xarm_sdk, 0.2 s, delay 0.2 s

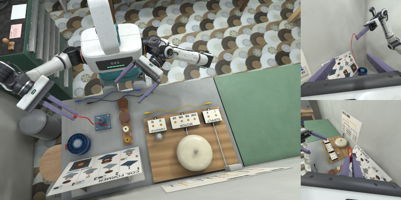R 495 -161 480, 48 63 -61, 80 -61 0, 10. L 396 58 412, 62 -78 -9, -77 -63 8, 128. Base. Camera 738 90 1135, -36 7 -93, 18 98 1
right.set_servo_cartesian([495.1, -160.9, 479.8, 180.0, -52.7, 52.7])
right.set_gripper_position(67)
left.set_servo_cartesian([395.9, 58.3, 411.9, 137.1, -83.0, -8.4])
left.set_gripper_position(850)
base.move(0.0, 0.0, 0.0)

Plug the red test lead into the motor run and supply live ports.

right.set_servo_cartesian([497.3, -135.3, 480.4, 180.5, -53.4, 55.4])
right.set_gripper_position(0)
left.set_servo_cartesian([395.6, 58.2, 412.2, 137.1, -83.0, -8.4])
